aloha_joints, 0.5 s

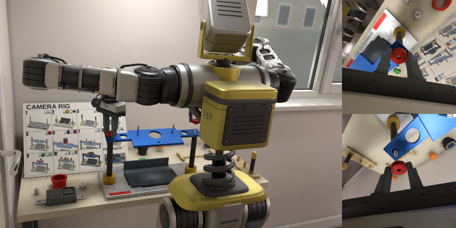R joints 108 23 -110 129 -100 84 -45, 345 -88 259, 30 -17 -94, 49 87 0, 32. L joints 96 71 -105 128 -94 81 -2, 335 266 227, 0 -1 -100, 87 50 0, 32. Torso joints 479. Base. Camera -772 477 668, 88 -36 -30, -35 -93 8
[1.682, 1.237, -1.839, 2.240, -1.641, 1.413, -0.042, 0.29, 1.888, 0.400, -1.928, 2.251, -1.744, 1.457, -0.780, 0.29, 0.479, 0.000, 0.000, 0.000]

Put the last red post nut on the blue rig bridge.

[1.679, 1.236, -1.841, 2.239, -1.646, 1.409, -0.043, 0.20, 1.876, 0.388, -1.926, 2.261, -1.744, 1.458, -0.755, 0.20, 0.478, 0.000, 0.000, 0.000]
